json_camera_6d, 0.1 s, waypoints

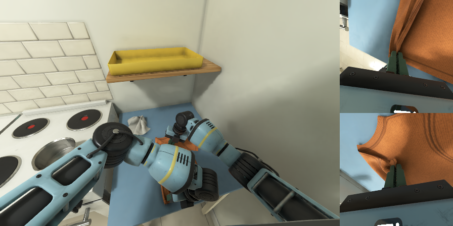R 0 189 660, -36 78 52, 93 34 13, 4. L 3 352 473, -54 62 57, 83 25 50, 3. Base. Head -3 40. Camera 1397, 0 -76 -65
{"right": {"position": [0.000, 0.189, 0.660], "rotation": [0.078, -0.527, 0.846, 0.931, 0.342, 0.126], "gripper": 0.004}, "left": {"position": [0.003, 0.352, 0.473], "rotation": [-0.171, -0.740, 0.651, 0.826, 0.253, 0.504], "gripper": 0.003}, "base": [0.000, 0.000, 0.000], "head": [-0.050, 0.702]}

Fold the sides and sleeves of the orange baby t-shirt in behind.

{"right": {"position": [0.000, 0.189, 0.660], "rotation": [0.051, -0.534, 0.844, 0.934, 0.324, 0.149], "gripper": 0.000}, "left": {"position": [0.005, 0.352, 0.473], "rotation": [-0.171, -0.739, 0.651, 0.826, 0.253, 0.504], "gripper": 0.003}, "base": [0.000, 0.000, 0.000], "head": [-0.050, 0.702]}
